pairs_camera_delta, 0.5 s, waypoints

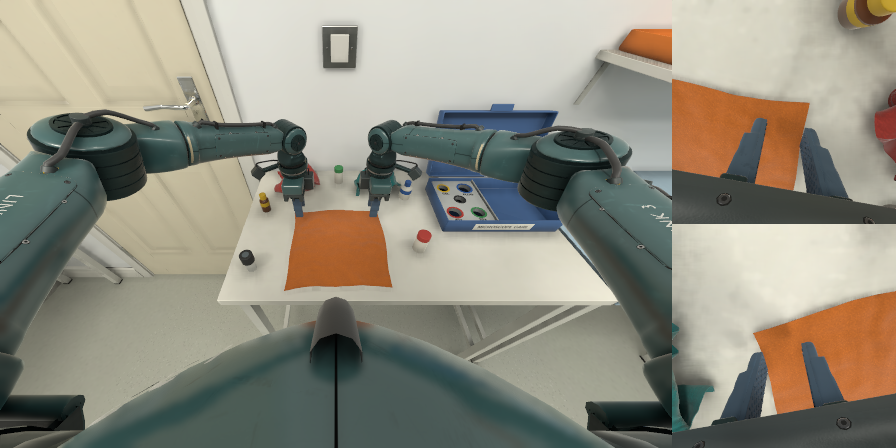R 104 -46 646, -2 68 73, 0 73 -68, 34. L -101 -46 640, 0 67 75, 1 -75 67, 33. Base. Head 0 48. Camera 489, 0 -67 -74

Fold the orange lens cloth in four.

R: position x=-1 y=+16 z=+22 rotation rx=+0.1 ry=+0.0 rz=-0.1 | L: position x=-2 y=+21 z=+18 rotation rx=+0.1 ry=+0.0 rz=+0.0 | base forward=+0 left=+0 turn_left=+0.0 | head pan=-0.1 tilt=-0.1
